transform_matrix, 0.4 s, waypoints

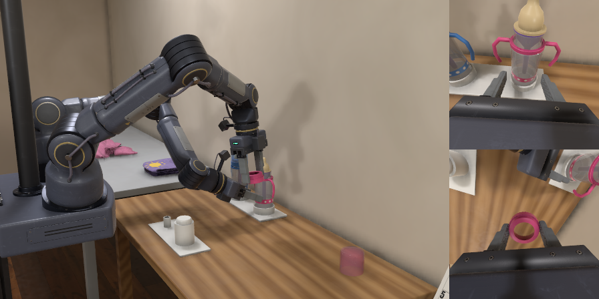R 538 -220 179, 9 -9 -99, 91 41 5, 56. L 613 -80 71, 90 1 -44, 1 -100 -1, 66. Base. Camera -165 -1463 595, 43 87 -23, 89 -45 -2
right matrix: -0.403 0.910 0.092 0.538 0.907 0.411 -0.089 -0.220 -0.119 0.048 -0.992 0.179; gripper: 0.056
left matrix: 0.437 0.011 0.899 0.613 0.000 -1.000 0.012 -0.080 0.900 -0.006 -0.437 0.071; gripper: 0.066
base: 0.000 0.000 0.000

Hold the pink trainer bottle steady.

right matrix: -0.739 0.652 0.171 0.576 0.654 0.755 -0.052 -0.172 -0.163 0.073 -0.984 0.204; gripper: 0.052
left matrix: 0.439 0.009 0.898 0.613 -0.002 -1.000 0.011 -0.080 0.898 -0.006 -0.439 0.071
